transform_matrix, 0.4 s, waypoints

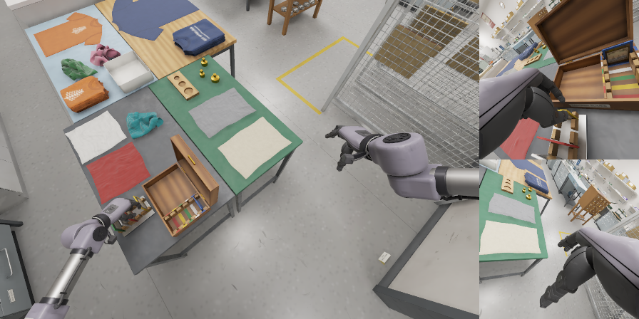R 482 -321 1237, 0 0 -100, 100 0 0, 96, tips 15 -12 123, 26 105 124, 5 106 125, -16 106 122, -40 102 103. L 364 448 944, 7 -7 -100, -94 34 -9, 7, tips 15 -31 125, 22 -62 126, 5 -43 74, -11 -40 66, -27 -38 59. Base. Camera 220 -2 1772, 41 -1 -91, -3 -100 0
right matrix: 0.000 1.000 0.000 0.482 1.000 0.000 0.001 -0.321 0.001 0.000 -1.000 1.237; gripper: 0.096; thumb: 0.015 -0.012 0.123; index: 0.026 0.105 0.124; middle: 0.005 0.106 0.125; ring: -0.016 0.106 0.122; little: -0.040 0.102 0.103
left matrix: -0.348 -0.935 0.066 0.364 -0.936 0.344 -0.074 0.448 0.047 -0.088 -0.995 0.944; gripper: 0.007; thumb: 0.015 -0.031 0.125; index: 0.022 -0.062 0.126; middle: 0.005 -0.043 0.074; ring: -0.011 -0.040 0.066; little: -0.027 -0.038 0.059
base: 0.000 0.000 0.000

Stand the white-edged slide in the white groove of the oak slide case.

right matrix: 0.000 1.000 0.000 0.482 1.000 0.000 0.000 -0.321 0.000 0.000 -1.000 1.237
left matrix: -0.332 -0.941 0.069 0.346 -0.942 0.327 -0.074 0.546 0.047 -0.089 -0.995 0.920; thumb: 0.015 -0.030 0.124; ring: -0.012 -0.041 0.065
